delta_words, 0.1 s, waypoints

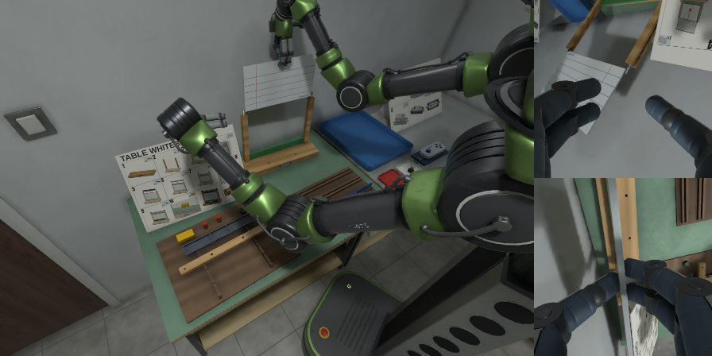R 57 415 955, 3 100 -8, 43 -9 -90, 0, tips 0 -9 144, 12 7 146, -12 7 146. L -158 489 681, 41 50 76, -88 42 21, 37, tips 0 28 145, 12 -27 146, -12 -27 146. Base. Camera 874, 1 73 68, 100 -1 0

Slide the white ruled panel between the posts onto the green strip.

R down 9 tipaway 0t500518491i500482491m500482490 L away 1t500500500i500500500m500500500 B500500500
